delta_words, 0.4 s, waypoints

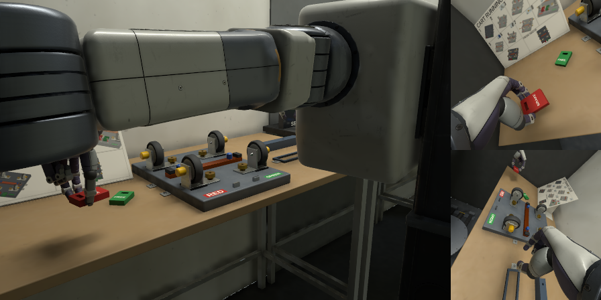R 199 174 1084, -1 100 0, -94 -1 -34, 15, tips 15 26 124, 15 68 125, 6 44 75, -10 40 66, -21 39 59. L -279 245 616, 0 100 0, 77 0 -63, 34, tips 15 -21 124, 23 -71 125, 6 -71 125, -9 -41 57, -21 -40 52. Base. Camera 1164, -1 25 97, 100 2 0

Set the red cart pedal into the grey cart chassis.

R right 0 close 1t500500500i500500500m500500500r500500500l500500500 L right 82 up 38 away 71 cw 33 close 15t503472492i498515496m500513495r499499499l500500500 B500500500
